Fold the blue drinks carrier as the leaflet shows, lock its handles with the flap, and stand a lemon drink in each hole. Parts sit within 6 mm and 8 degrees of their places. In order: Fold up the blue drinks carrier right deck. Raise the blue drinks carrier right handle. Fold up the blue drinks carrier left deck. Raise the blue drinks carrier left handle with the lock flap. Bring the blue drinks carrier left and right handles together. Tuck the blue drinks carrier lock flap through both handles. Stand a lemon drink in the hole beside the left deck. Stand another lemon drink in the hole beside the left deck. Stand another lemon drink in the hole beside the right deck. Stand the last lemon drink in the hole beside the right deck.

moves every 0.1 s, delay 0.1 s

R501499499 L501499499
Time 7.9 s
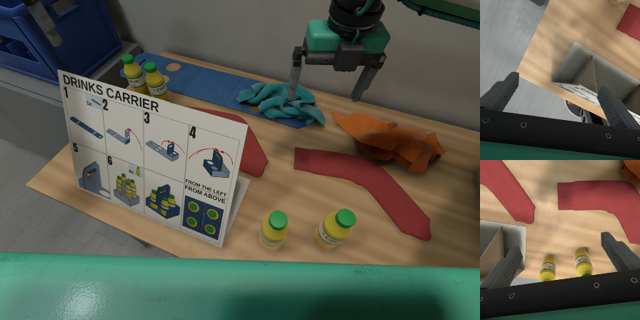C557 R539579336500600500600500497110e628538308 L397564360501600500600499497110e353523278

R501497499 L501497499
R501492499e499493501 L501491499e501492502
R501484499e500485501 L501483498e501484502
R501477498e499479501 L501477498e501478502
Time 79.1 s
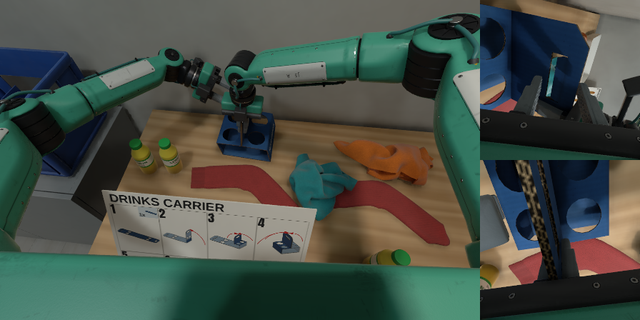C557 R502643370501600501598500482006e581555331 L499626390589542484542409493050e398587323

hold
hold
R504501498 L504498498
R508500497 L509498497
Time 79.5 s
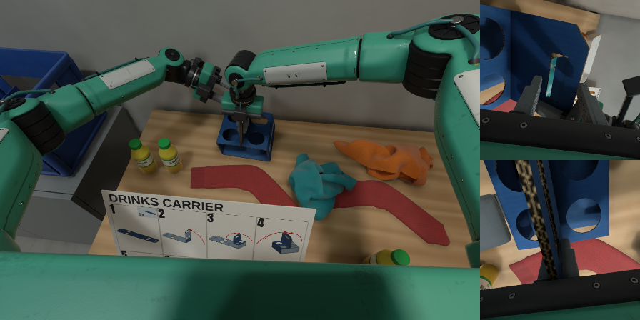C557 R502643370500600501598500482006e580555331 L499626390589543484542410493050e398587323

R511500497 L511498497
R510500497 L510499497
R507501497 L506499498
Le504498503
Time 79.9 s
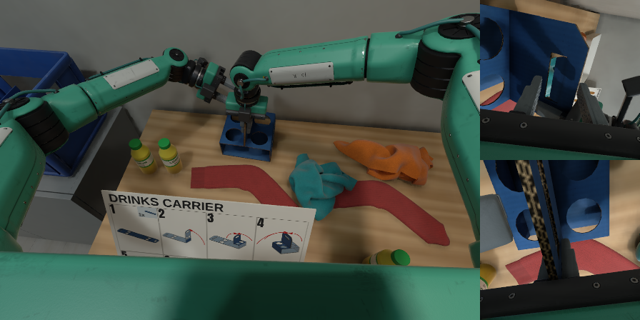C557 R504643370499600501598501483006e584554331 L502626389589543484542410493050e399587323

hold
hold
L507497504
L516495508
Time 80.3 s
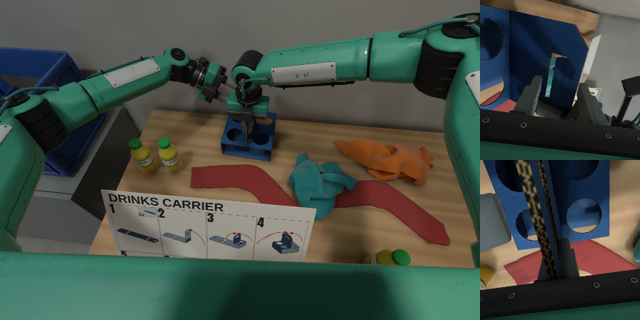C557 R505643370500600501598501483006e585554331 L503625389589543484542410493050e399586324

L531496503
L538498495
L528499493e518499507
L513498496e510499504
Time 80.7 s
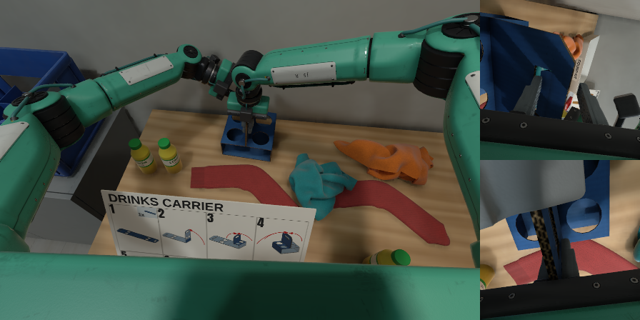C557 R505643370500600501598500482006e585554330 L512624391589543484542410493050e407586327

Le507502502
hold
hold
R497498502509497498512 L499498496
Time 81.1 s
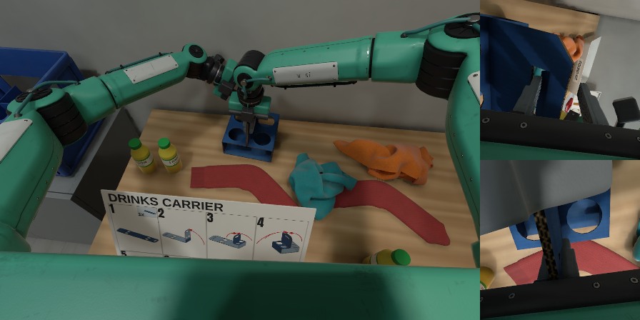C557 R506643370500600501598500480006e585554330 L515624391588544484543410493050e408585328

R498497506519498496500 L494498495
R499496509524498495500 L491500492
R500496508524499495500 L490499489
R501496508524499495500 L494498486
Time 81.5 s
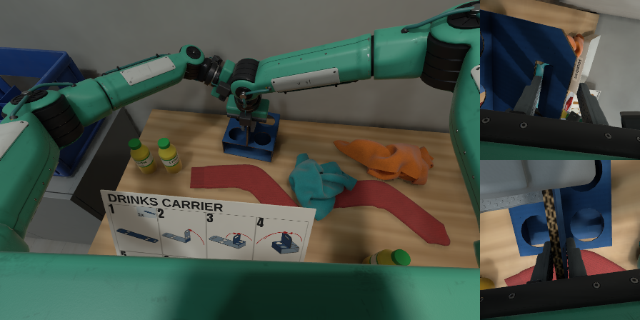C557 R506643372504598522598500481018e584549330 L513624389589543484542410493050e405585326

R502497507524500495500 L496498485
R503498507524500496500 L498499484
R502499506522500496500 L498500485e491499496
R501498504514500497500 L499499490
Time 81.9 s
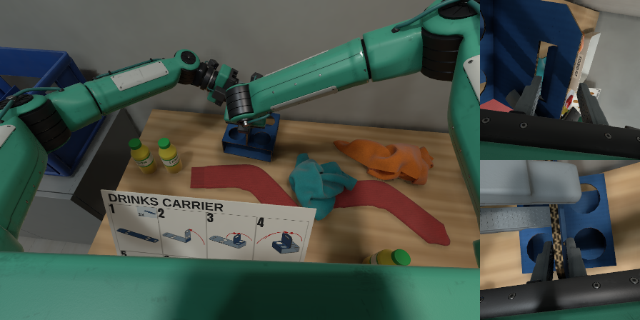C557 R507642376510584554598500482018e579546331 L511624383589543484542410493050e400586324

hold
hold
hold
hold
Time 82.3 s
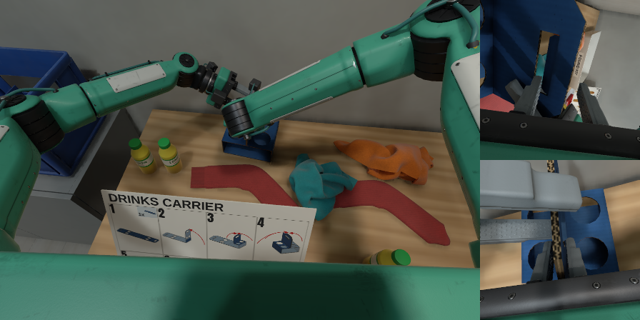C557 R507642377512576564598500482018e577546331 L511624381589543484542410493050e398585323

hold
R500499498500500500482 L501499499
L503500499
L509499497
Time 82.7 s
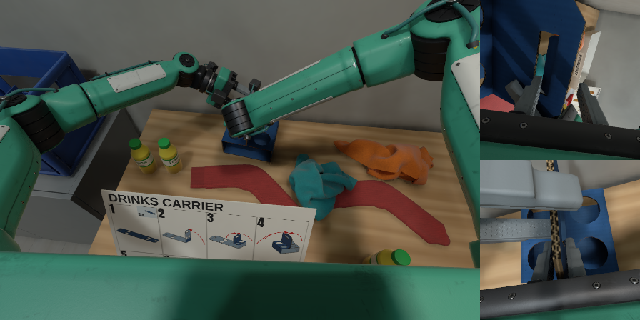C557 R507642377512576563598500482007e577546331 L511624381589543484542410493050e398585323

L514499496
R500500499500499500500 L518498495
L519498495500501499500
L516498494500501498500
